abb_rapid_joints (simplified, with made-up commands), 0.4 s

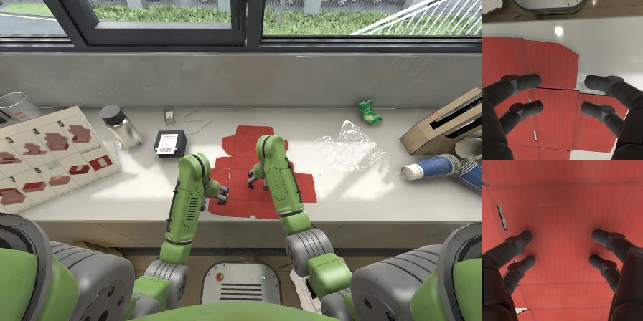R joints -16 -10 47 70 130 135 58, 469 -85 17, 1 1 -100, 4 100 1, 72, tips 18 -44 146, 18 44 146, -18 43 146, -18 -46 146. L joints -10 -15 25 105 122 152 36, 390 121 22, 1 -9 -100, 5 99 -9, 46, tips 18 31 131, 18 -31 131, -18 -31 131, -18 31 131. Torso joints 706. Base. Head 1 56. Camera 100 1 741, 56 1 -83, 2 -100 0
T_ROB_R: MoveAbsJ [-15.9,-9.8,46.7,70.0,129.6,135.4,57.9], v10, fine, tool0;
T_ROB_R: g_MoveTo 71.8;
T_ROB_R: Set_thumb [18.4,-44.1,146.5];
T_ROB_R: Set_index [18.4,43.7,146.1];
T_ROB_R: Set_middle [-18.4,43.5,146.3];
T_ROB_R: Set_ring [-18.4,-45.5,145.9];
T_ROB_L: MoveAbsJ [-9.9,-14.8,25.3,105.4,121.8,152.2,35.8], v10, fine, tool0;
T_ROB_L: g_MoveTo 46.3;
T_ROB_L: Set_thumb [18.4,31.1,130.6];
T_ROB_L: Set_index [18.4,-31.2,130.5];
T_ROB_L: Set_middle [-18.4,-31.2,130.7];
T_ROB_L: Set_ring [-18.4,31.1,130.8];
Set_torso [706.0];
Set_base [0.0,0.0,0.0];
Set_head [1.0,56.1];

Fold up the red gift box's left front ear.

T_ROB_R: MoveAbsJ [-15.9,-9.4,45.3,69.7,130.5,134.0,58.8], v20, fine, tool0;
T_ROB_R: g_MoveTo 73.4;
T_ROB_R: Set_thumb [18.4,-44.7,146.6];
T_ROB_R: Set_index [18.4,44.8,147.1];
T_ROB_R: Set_middle [-18.4,45.0,146.4];
T_ROB_R: Set_ring [-18.4,-42.5,146.9];
T_ROB_L: MoveAbsJ [-10.6,-18.0,25.3,107.4,123.8,149.9,38.3], v60, fine, tool0;
T_ROB_L: g_MoveTo 46.1;
T_ROB_L: Set_thumb [18.4,31.5,130.5];
T_ROB_L: Set_index [18.4,-31.1,130.5];
T_ROB_L: Set_middle [-18.4,-30.8,130.6];
T_ROB_L: Set_ring [-18.4,30.7,130.7];
Set_torso [704.1];
Set_base [0.1,0.0,0.0];
